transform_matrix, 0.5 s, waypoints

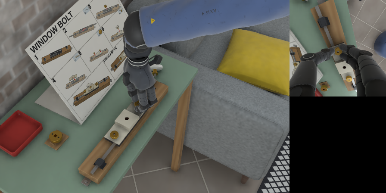R 627 -790 67, 0 0 -100, -72 69 0, 13, tips 0 -20 176, 15 14 177, -15 17 177. Base. Camera 466 -67 992, 12 -62 -77, -98 -19 0
matrix: -0.689 -0.725 0.004 0.627 -0.725 0.689 -0.003 -0.790 -0.001 -0.005 -1.000 0.067; gripper: 0.013; thumb: 0.000 -0.020 0.176; index: 0.015 0.014 0.177; middle: -0.015 0.017 0.177
base: 0.000 0.000 0.000

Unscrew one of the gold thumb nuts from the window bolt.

matrix: 0.353 -0.936 0.009 0.628 -0.936 -0.353 0.002 -0.785 0.002 -0.009 -1.000 0.067; gripper: 0.000; thumb: 0.000 -0.003 0.169; index: 0.015 0.005 0.174; middle: -0.015 0.007 0.174
